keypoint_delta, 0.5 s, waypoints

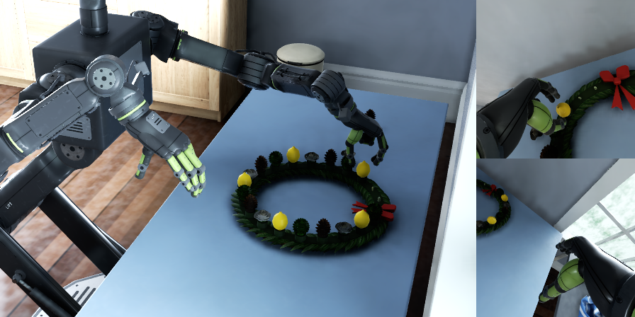R -114 699 1137, 0 100 0, 95 0 -31, 96, tips 15 -12 123, 21 106 124, 4 106 125, -13 107 122, -28 104 102. L 330 910 1587, 0 100 -1, -99 0 -11, 43, tips 15 -17 124, 24 -76 125, 6 -75 125, -10 -41 60, -22 -41 54. Base. Camera 1775, 1 50 87, 100 -2 0

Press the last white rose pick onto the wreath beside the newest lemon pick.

R500500500500500500500500500 L489456571503499502494499500t500499500i500500500m500500500r500501506l500501504 B500500500
